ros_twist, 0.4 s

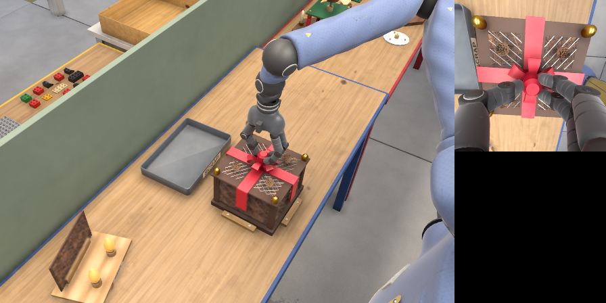R 634 -298 210, -1 0 -100, -99 -11 1, 23, tips 0 -22 174, 15 23 176, -15 24 176. Base. Camera 172 504 1161, 41 -56 -72, -79 -61 2

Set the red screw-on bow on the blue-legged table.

twist: {linear: {x: 0.000, y: 0.000, z: 0.000}, angular: {x: 0.00, y: 0.00, z: 0.00}}
gripper: {position: 0.029}
thumb: {thumb_x: 0.000, thumb_y: -0.011, thumb_z: 0.009}
index: {index_x: 0.000, index_y: 0.004, index_z: 0.004}
middle: {middle_x: 0.000, middle_y: 0.004, middle_z: 0.004}
cmd_vel: {linear: {x: 0.000, y: 0.000}, angular: {z: 0.000}}
